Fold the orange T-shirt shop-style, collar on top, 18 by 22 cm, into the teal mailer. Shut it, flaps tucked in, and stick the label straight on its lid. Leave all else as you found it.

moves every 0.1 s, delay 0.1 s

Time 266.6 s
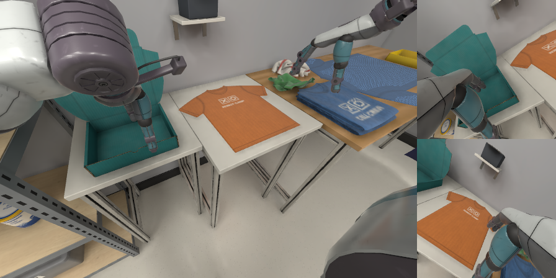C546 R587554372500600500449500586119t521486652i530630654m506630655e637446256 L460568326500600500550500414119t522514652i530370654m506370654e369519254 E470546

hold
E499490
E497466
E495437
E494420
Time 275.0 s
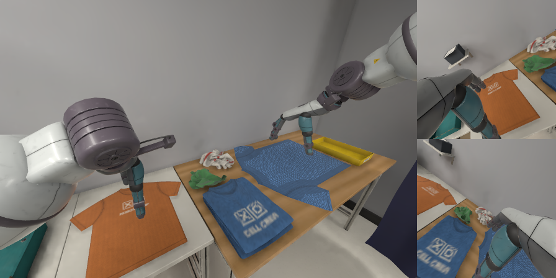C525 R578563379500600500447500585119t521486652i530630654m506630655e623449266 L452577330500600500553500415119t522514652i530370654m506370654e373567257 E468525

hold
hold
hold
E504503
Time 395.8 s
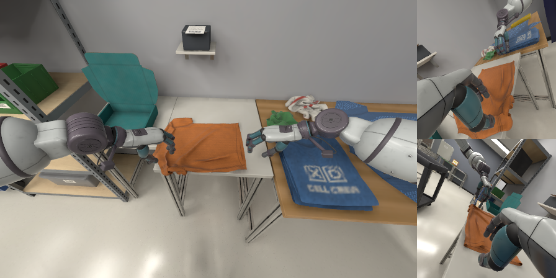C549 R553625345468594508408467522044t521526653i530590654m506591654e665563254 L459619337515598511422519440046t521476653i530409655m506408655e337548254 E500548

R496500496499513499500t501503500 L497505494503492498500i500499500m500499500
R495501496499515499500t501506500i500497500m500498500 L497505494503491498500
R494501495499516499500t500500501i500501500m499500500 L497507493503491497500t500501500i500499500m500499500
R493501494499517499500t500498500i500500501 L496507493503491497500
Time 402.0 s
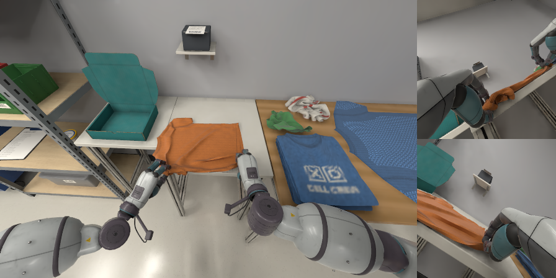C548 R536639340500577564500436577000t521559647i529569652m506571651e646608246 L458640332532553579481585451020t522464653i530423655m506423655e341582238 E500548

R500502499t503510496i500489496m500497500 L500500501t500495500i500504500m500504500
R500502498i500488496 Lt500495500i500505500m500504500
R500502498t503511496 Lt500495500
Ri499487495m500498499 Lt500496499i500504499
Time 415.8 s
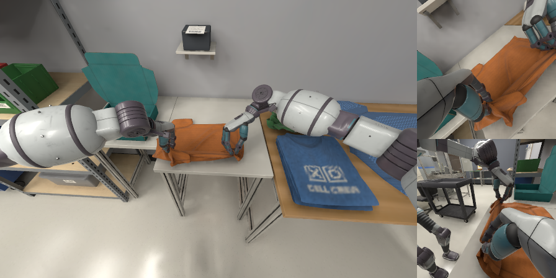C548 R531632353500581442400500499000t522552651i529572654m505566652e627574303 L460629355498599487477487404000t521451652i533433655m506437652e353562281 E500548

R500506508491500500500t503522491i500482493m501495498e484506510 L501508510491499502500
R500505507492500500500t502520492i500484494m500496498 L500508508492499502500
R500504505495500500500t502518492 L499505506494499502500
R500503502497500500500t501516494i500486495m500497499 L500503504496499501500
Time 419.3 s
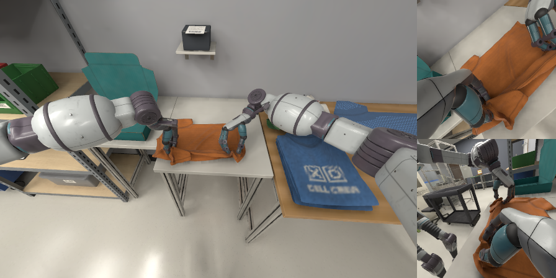C548 R531637357500571430400500500026t522535654i530581655m506580654e617578308 L460635360494595470480469407025t521465653i530419654m506419654e360564290 E500548

R500498501t500499500i500501500m500502500 L500497500501501500500t500502500i500499500m500499500
R500495503501500500500 L500494500502502500500m500499500
R500490506502500500500t500498500i500502500m500503500 L500489501503503500500t500502500i500498500m500498500
R500487508503500500500t500499500i500501500m500501500 L499485501503505499500
R500485510505500500500t500497500i500502500m500502500 L499483501504507499500t501503500i500498500m500497500
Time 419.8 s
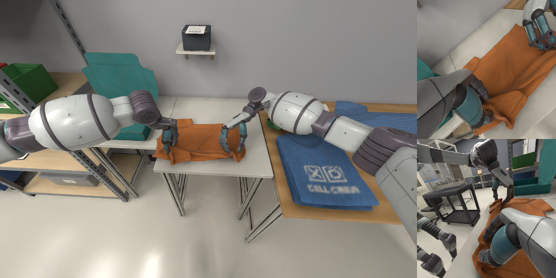C549 R531635358500572431400500500028t522534653i530582655m506583654e617577308 L460633360493596472478471407028t521466653i530418654m506418654e359563289 E500548

R500485511505500500500t500499500 L499483500504507499500t501502500m500499500e493490495
R500485512506500500500t500497500i500503500m500503500 L500484500504508499500t500503500i500497500m500498500
R500487512506500500500t500499500i500501500m500501500e501488504 L499486500504509498500t500501500i500498500
R501488512508501500500t500498500i500502500m500502500 L498490499504509498500t500501500m500498500
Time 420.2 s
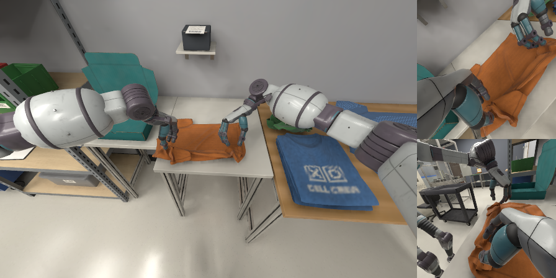C548 R531629363500577436400500500033t521532653i530585655m506585654e618574310 L460626360492597479468477408033t521469653i530415654m506415655e357560287 E500548

R502489512509502499500 L498492497503510498500t500501500i500499500
R503489514512503499500t500498500 L499493495503513497500
R505489515514504499500 L498492493504515497500
R507490516516506498500 L497493491504517496500
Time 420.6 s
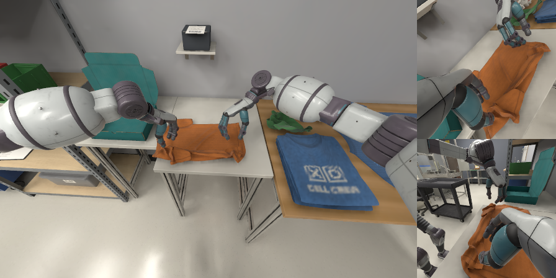C549 R531625369500585447400501502036t521530653i530587655m505587654e620569310 L459622359492599485454483413036t521470653i530413654m506413655e353558283 E500548

R507489516517507498500i500501500m500501500 L498494490504518496500t500501500m500499500
R508489516518507498500e521486488 L497494490504518496500
R508490516518507498500e521487487 L497494490504518496500
R508492515518507498500e520490486 L497495490503518496500
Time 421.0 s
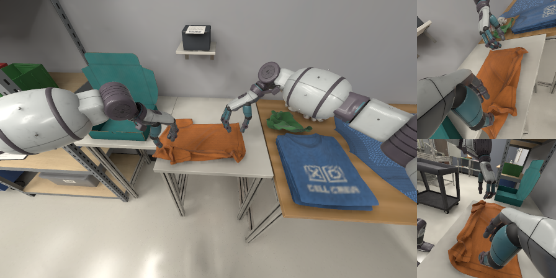C548 R534621376499595468401502511038t521529653i530587655m505587654e628564306 L458620356494600493432491427037t521471653i530413654m506413655e349557277 E500548

R507494514517507499500t500499500e519493486 L498497491502517496500t500501500i500499500
R506493512515506499500 L498497492502514497500
R506495510512505499500i500501500m500501500 L498498493502511498500i500499500m500499500
R504497507509504499500t500499500 L498498495501508498500
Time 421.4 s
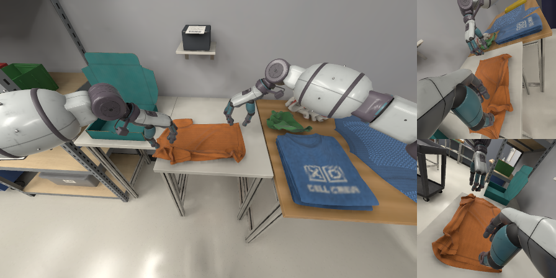C548 R537618383499600491402501521038t521529653i530588655m505588654e635560300 L457618352498600498417498445038t521471653i530413655m506412655e345555272 E500548

R502499504506503500500 L499499497500506499500
R501500502 L500500499500503499500
R501500501501500500500
L500500500500500500500
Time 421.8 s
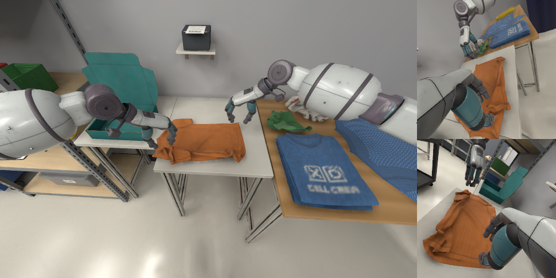C548 R538617386500600500403500526040t521528653i530588655m505589654e638560298 L457617351500600500412500453039t521472653i530412655m506412655e345555270 E500548

hold
L500500499m500501500
L501501499500501500500
L501503499500503500500i500501500e501498502
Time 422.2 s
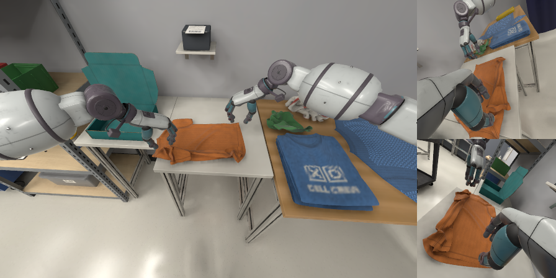C548 R538617386500600500403500525040t521528653i530588655m505589654e638560298 L457617351500600500412500453039t521472653i530412655m506412655e344555270 E500548

L503505498500505500500
L504506497500507500500i500499500
L505509496500509500500t500499500i500501500
L505510496500511500500m500501500
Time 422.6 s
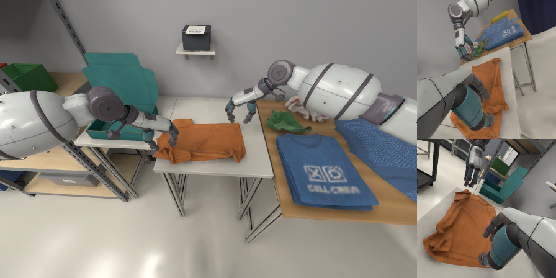C548 R538617386500600500403500525040t521528653i530588655m505589654e638560298 L458619350500600500408500460039t521472653i530412655m506412655e345555271 E500548

L506511496499512500500t501497500i500502500
L506511495499512500500t500499500m500501500
L507512495500512500500
L506512495500511500500
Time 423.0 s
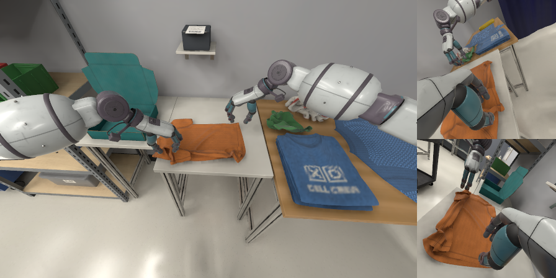C549 R538617386500600500403500525040t521528653i530588655m505589654e638560298 L461624347500600500403500476035t521470653i530414655m506413655e347558274 E500548

L506512496500510500500m500501500
L505511496500509500500t500499500i500501500
L504510497500506500500t500497500i500502500
L502509498500504500500t500499500i500501500e503501504
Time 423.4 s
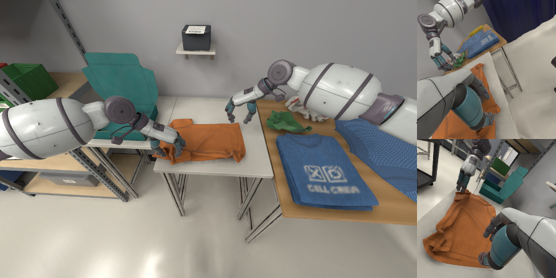C548 R538617386500600500403500525040t521528653i530588655m505589654e638560298 L463629346500600500400501490034t521470653i530415655m506414655e349561276 E500548

L501509499
L501508499t500501500i500499500
L501508499
L501508500
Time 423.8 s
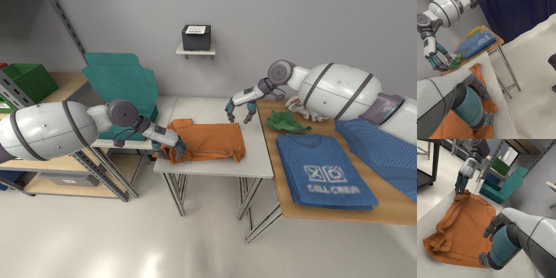C548 R538617386500600500403500525040t521528653i530588655m505589654e638560298 L464632345501600500400501492033t521469653i530415655m506414655e350562277 E500548

L501508500
L500507500
L500506500
L500505500
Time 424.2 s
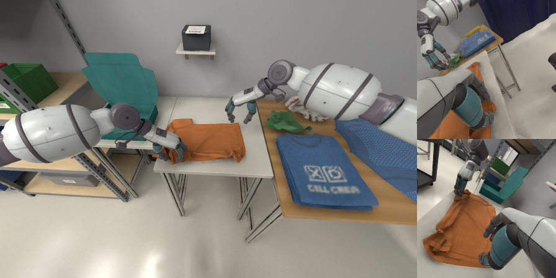C549 R538617386500600500403500525040t521528653i530588655m505589654e638560298 L464635345501600500400501492034t521469653i530415655m506414655e351563277 E500548

L501504500
L500503500
hold
hold
